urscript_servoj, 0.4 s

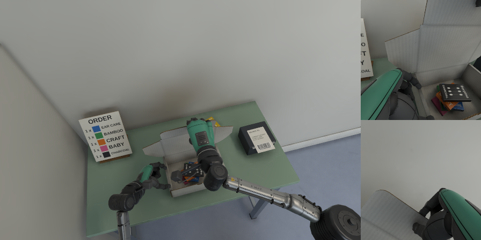R joints 98 3 -74 70 2 -63 72, 741 104 293, 74 6 -67, 66 6 75, 0, tips 16 34 124, 17 50 124, 6 45 63, -10 42 56, -22 41 51. L joints 47 29 -5 88 58 -74 24, 657 226 100, 5 -65 -76, -100 -6 -1, 39, tips 16 -10 124, 15 -85 125, 6 -44 74, -10 -40 66, -21 -39 59. Torso joints 163. Base. Camera 308 149 933, 59 -2 -81, -14 -99 -8
servoj([1.7184, 0.0516, -1.2901, 1.2248, 0.0418, -1.0955, 1.2604]) # right
rq_move(255) # right
set_thumb([0.016, 0.034, 0.124]) # right
set_index([0.017, 0.050, 0.124]) # right
set_middle([0.006, 0.045, 0.063]) # right
set_ring([-0.010, 0.042, 0.056]) # right
set_little([-0.022, 0.041, 0.051]) # right
servoj([0.8278, 0.5006, -0.0790, 1.5279, 1.0164, -1.2839, 0.4239]) # left
rq_move(150) # left
set_thumb([0.016, -0.010, 0.124]) # left
set_index([0.015, -0.085, 0.125]) # left
set_middle([0.006, -0.044, 0.074]) # left
set_ring([-0.010, -0.040, 0.066]) # left
set_little([-0.021, -0.039, 0.059]) # left
set_torso([0.163])
set_base([0.000, 0.000, 0.0000])

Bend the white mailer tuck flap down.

servoj([1.6378, 0.1190, -1.4223, 1.3523, -0.4068, -1.1229, 1.5866]) # right
set_thumb([0.018, 0.055, 0.116]) # right
set_index([0.020, 0.036, 0.118]) # right
set_ring([-0.010, 0.044, 0.055]) # right
set_little([-0.021, 0.041, 0.051]) # right
servoj([0.8241, 0.4994, -0.0805, 1.5250, 1.0139, -1.2793, 0.4168]) # left
rq_move(143) # left
set_thumb([0.009, -0.007, 0.124]) # left
set_index([0.015, -0.086, 0.125]) # left
set_little([-0.021, -0.039, 0.058]) # left
set_base([0.000, 0.000, -0.0001])
